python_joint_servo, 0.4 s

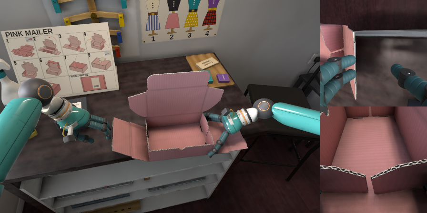R joints 70 63 -67 91 136 -44 17, 513 -90 20, 7 84 -53, 100 -8 0, 126, tips 0 -89 137, 12 82 142, -12 79 144. L joints 75 70 -47 80 110 -92 -67, 520 288 112, -4 -42 -90, 8 90 -43, 50, tips 0 34 146, 12 -34 147, -12 -33 147. Torso joints 468. Base. Camera 139 172 662, 64 -15 -75, -21 -98 1
right.servo_j([1.213, 1.096, -1.174, 1.584, 2.380, -0.760, 0.302])
right.gripper.move(0.126)
right.move_thumb(0.000, -0.089, 0.137)
right.move_index(0.012, 0.082, 0.142)
right.move_middle(-0.012, 0.079, 0.144)
left.servo_j([1.308, 1.229, -0.812, 1.392, 1.915, -1.605, -1.176])
left.gripper.move(0.050)
left.move_thumb(0.000, 0.034, 0.146)
left.move_index(0.012, -0.034, 0.147)
left.move_middle(-0.012, -0.033, 0.147)
torso.move(0.468)
base.move(0.000, 0.000, 0.000)

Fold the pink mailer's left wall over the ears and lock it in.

right.servo_j([1.213, 1.094, -1.175, 1.582, 2.380, -0.759, 0.304])
right.move_thumb(0.000, -0.081, 0.142)
right.move_index(0.012, 0.074, 0.146)
right.move_middle(-0.012, 0.070, 0.148)
left.servo_j([1.162, 1.219, -0.796, 1.289, 2.048, -1.515, -1.249])
left.move_index(0.012, -0.033, 0.146)
left.move_middle(-0.012, -0.034, 0.146)
